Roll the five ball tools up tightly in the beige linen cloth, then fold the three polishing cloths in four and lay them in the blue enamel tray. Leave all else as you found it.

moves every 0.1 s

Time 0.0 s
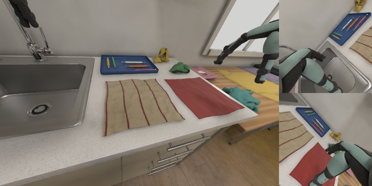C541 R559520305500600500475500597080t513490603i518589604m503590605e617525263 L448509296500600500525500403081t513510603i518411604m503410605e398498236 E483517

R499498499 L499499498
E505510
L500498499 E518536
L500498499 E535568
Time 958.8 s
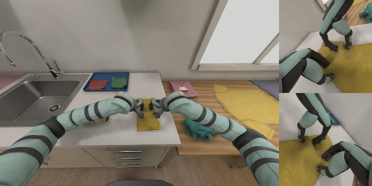C544 R516612331489599499464497593025t513523603i518560605m504562604e595591282 L497612331511599499461503408026t513478604i518440606m504439605e412587295 E500535

Rt499491501m499501501 Lt499508501i500497500
Rt499491501m499501501 Lt499507501
Rt499491501 Lt499506501m500498501
Rt500492501 Lt499506501
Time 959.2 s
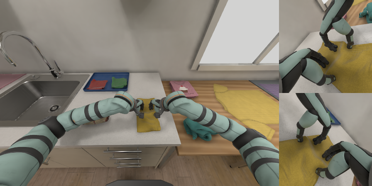C544 R516612331489599499464497593032t513518604i518562606m503562605e595591282 L497612331511599498461503408032t513483605i518438606m504438605e412587295 E500535

Rt500500501i500497500 Lt500499500i500503499m499500500
Rt501507500i500494499m500498500 Lt500493499i500505499m500502500
Rt501514497i500490497m500496499 Lt501489498i500507499m500503500
Rt501516497i500490498m500495499 Lt501488497i500506499m500504499
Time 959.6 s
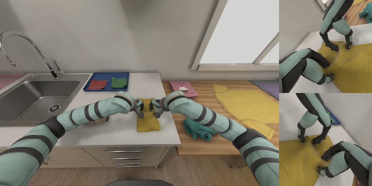C544 R516612331489599498464498593019t513525603i518554604m504561604e595591282 L497612332511599498461503408022t513476603i518443605m504439605e412587295 E500535

Rt501515496i500491498m500493499 Lt501486496i500509498m500506499
Rt501510497 Lt501489497i500508498m500506499
Rt500504499 Li500505499
Rt500504499i499496499m500494500 Lt500494499i500505499m499506500
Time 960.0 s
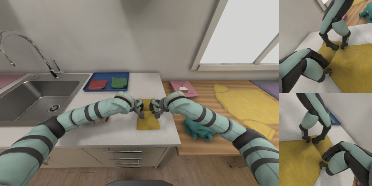C544 R516612331489599499464497593006t514534601i518549603m504557604e595591282 L497612331511599498461503408006t514465601i518450603m504443604e412587295 E500535

Ri499497500
Rt500506498i500495499m500494499 Lt500494498i499505498m500506499
Rt501507498i500494498m500494499 Lt500494498i499506498m500506499
Rt501508497i500494498m500494499 Lt500493498i499507498
Lm500505499
Rt501509497i500493498m499494499 Lt501492497i500508498m500505499
Lm500506499
Ri499492497 Li500509497
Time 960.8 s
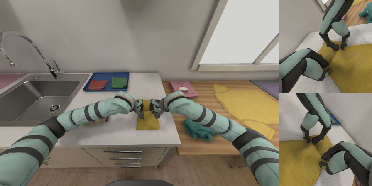C544 R516612331489599499464497593002t514535602i517547604m503553604e595591282 L497612331512599498461503408001t514464602i518452604m504448604e412587295 E500535

Rt500510496m500494499 Lt501491497
hold
Rt501510496 Lt501490496i499509497m500506498
Ri500491497m500494498
hold
Li500510496m500506498
Rt501511496
Rm500494499
hold
Ri499491496m500493498
R502501499t501511495 L499500499
R502498499 L499497499
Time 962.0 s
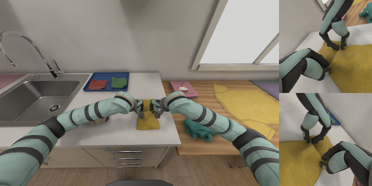C544 R516612331489599499464497593002t514536602i517547604m504552605e595591282 L497612331511599498461503408001t514464602i518452604m504448604e412587295 E500535

R501495499i500490496 L499494499
R501493499 L499493499m500506498
R500491499t501512495 L499491499t500489495
R500488498 L499487499
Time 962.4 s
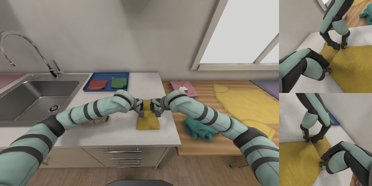C544 R516609331489599498464498593001t514535602i518547604m503550604e595589282 L497610331511599498461503408000t514464602i518452604m504451604e412586295 E500535

R500486498 L499485499
R500485499 L499486498
R500485499m500495498 L500486499
R500486499 L500486499i499510496
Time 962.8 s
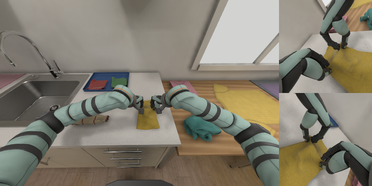C544 R516603331489599498464498593001t514535602i518547604m503550604e596585285 L497604331511599498461503408000t514464602i518452604m504451604e412582297 E500535

R500489499 L499488499
R500494499
hold
hold
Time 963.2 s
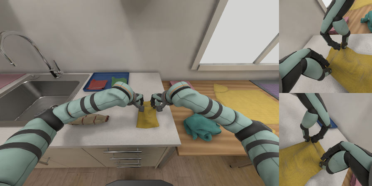C544 R516601331489599498464498593000t514535602i518547604m503549604e596583286 L497601331511599498461503408000t514464602i518452604m504451604e412580298 E500535

R500493499 L499492499
R500486499e498495504 L499486499
R500484499 L499483499
R500484499 L499483499
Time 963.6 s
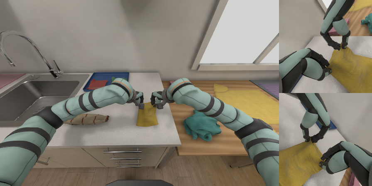C544 R516597331489599498464498593000t514535602i518547604m503549604e595581287 L497597331511599498461503408000t514464602i518452604m504451604e412577299 E500535

R500483499 L500483499
R500484499 L500484499
R500485500 L499485499
R500485500 L499485499
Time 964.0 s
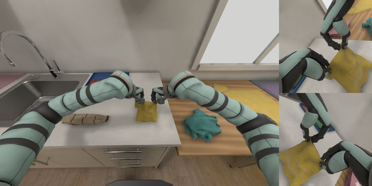C544 R516590331489599498464498593000t514535602i518547604m503549604e595576289 L497590331511599498461503408000t514464602i518452604m504451604e413572301 E500535

R500485499 L499485500
R500486499 L499486500
R500486500 L499485500
R500486501 L500485500
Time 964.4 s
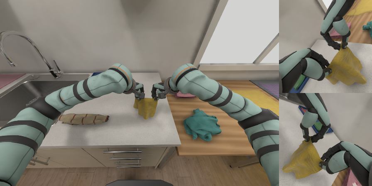C544 R516584331489599498464498593000t514535602i518547604m503549604e595571291 L497584331511599498461503408000t514464602i518452604m504451604e413567302 E500535

R500487503501500500500 L500487503501500500500
R500487507503500500500 L499487507503500500500
R500487509504500500500 L499487509504500500500
R500488509504500500500e495501503 L499488509504500500500
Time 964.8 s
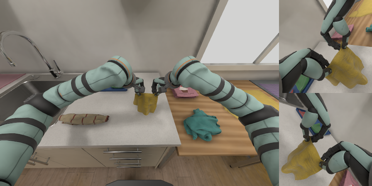C544 R516579334489599502464494593000t514535602i518547604m503549604e595568292 L497579335511599501461506408000t514464602i518452604m504451604e414564303 E500535

R500491509504500500500e494504502 L500491509504500500500
R500494510503500500500 L500494510503500500500e504505500
R500496510503500500500 L499496510503500500500
R500496510503500500500 L499497509503500500500
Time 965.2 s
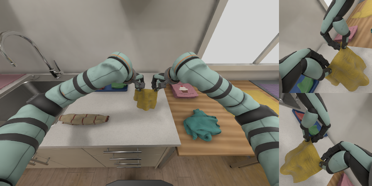C544 R517577339489599505464491593000t514535602i518547604m503549604e593569293 L497577339511599505461509409000t514464602i518452604m504451604e415565304 E500535

R500496509503500500500 L499495509
R500496509 L499495509502500500500
R500497505502500500500 L500497505
hold
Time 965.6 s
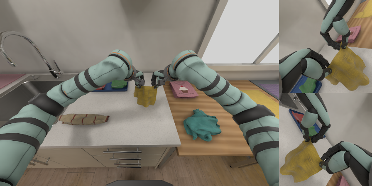C544 R517576343489599509464488592000t514535602i518547604m503549604e592570294 L497576344511599508461512409000t514464602i518452604m504451604e416565304 E500535

hold
hold
L499498499
hold
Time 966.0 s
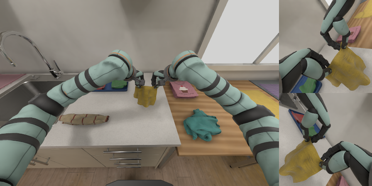C544 R517576343489599510464487592000t514535602i518547604m503549604e592570294 L497576344511599509461512409000t514464602i518452604m504451604e416565304 E500535

hold
hold
L499498498501500500500
hold
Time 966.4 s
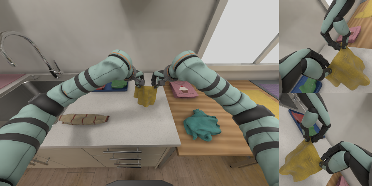C544 R517576343489599510464487592000t514535602i518547604m503549604e592570294 L497575344511599509461513409000t514464602i518452604m504451604e416565304 E500535

hold
hold
hold
hold
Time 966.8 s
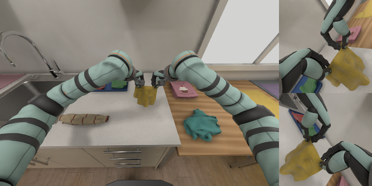C544 R517576343489599510464487592000t514535602i518547604m503549604e592570294 L497575344511599509461513409000t514464602i518452604m504451604e416565304 E500535

hold
hold
hold
hold
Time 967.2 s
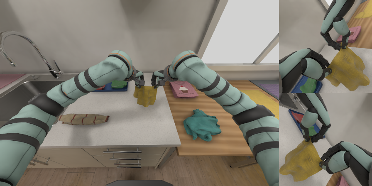C544 R517576343489599510464487592000t514535602i518547604m503549604e592570294 L497575344511599509461513409000t514464602i518452604m504451604e416565304 E500535

hold
hold
hold
hold
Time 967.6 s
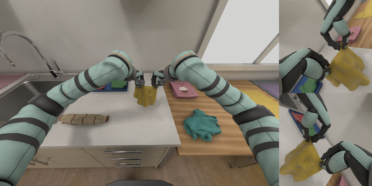C544 R517576343489599510464487592000t514535602i518547604m503549604e592570294 L497575344511599509461513409000t514464602i518452604m504451604e416565304 E500535

hold
R498497508502501500500 L497497508502499499500
R496495518504502500500 L495495518504498499500
R495495521504502500500 L494495521504498499500
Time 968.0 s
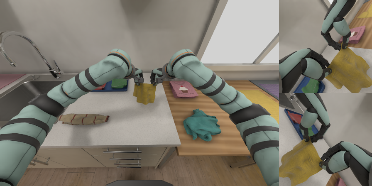C544 R515575349489598513465484592000t514535602i518547604m503550604e589570295 L496575349512598513463516409000t514464602i518452604m504451604e416565304 E500535

R495495521504502501500 L493495521504498499500
R495495520505502501500 L493495521505498499500
R495494520505502500500 L494495520505499499500
R495495519505501501500 L494495519505499500500
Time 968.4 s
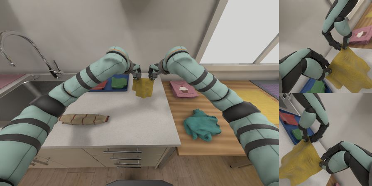C544 R513573359488597519468478592000t514535602i518547605m503550604e585570297 L494573359513597519465523409000t514464602i518452604m504451604e416566303 E500535

R495496518505501501500 L494496518505498500500
R495497517504501500500 L494497518504499499500
R496497517504501500500 L493497518504499499500
R495497517504501501500 L493497518504499500500
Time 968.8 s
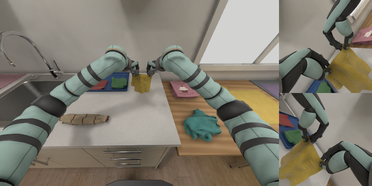C544 R512572366488596524469473591000t514536602i518547605m503550604e580570299 L492572366513596524466527410000t514463602i518452604m504451604e417566304 E500535

R495497518505501501500 L494497517504499500500
R496497518505501501500 L494497517504498499500
R496497517504501501500 L494497518504499499500
R495497517504501500500 L494497518504499499500
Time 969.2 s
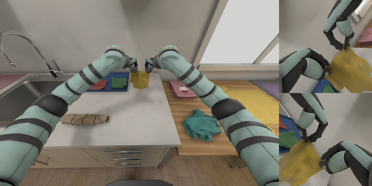C544 R510572375487595530471468590000t514536602i518547605m503550604e576570300 L490572375514595529468532411000t514463602i518452604m504451604e418566304 E500535

R495497516504502500500 L494497516504499499500
R498497509 L495497509503499500500
R500498502
L499498499
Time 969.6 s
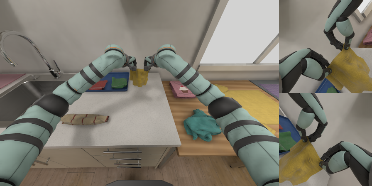C544 R508571379488594533472465589000t514536602i518547605m503550604e573569301 L488571380514593533469536412000t514463602i518452604m504451604e419566304 E500535

hold
hold
B500503500
B500512500
